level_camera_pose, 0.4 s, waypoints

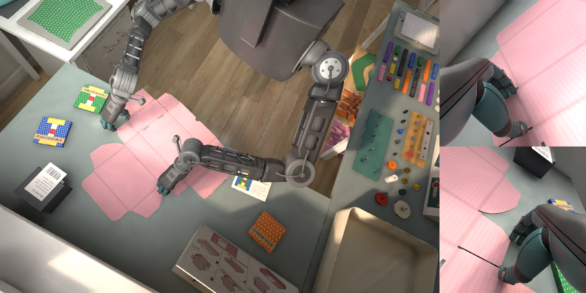R -277 1016 458, 6 100 7, -73 9 -68, 51, tips 15 14 125, 21 80 125, 4 79 125, -12 80 122. L -60 1016 227, 6 100 6, 72 -9 69, 52, tips 15 -14 124, 21 -80 126, 4 -81 125, -12 -80 122. Base. Camera 1814, 12 93 34, 99 -13 0
R431754365506600507427509432051t500500500i500500500m500500500r500500500 L485754307506600506572491569052t500500500i500500500m500500500r500500500 B500500500

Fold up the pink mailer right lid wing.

R427746362511599511428516432065t500494500i500507500m500507500r500506500 L485742317500600503584498554071t500510500i500490500m500490500r500490500
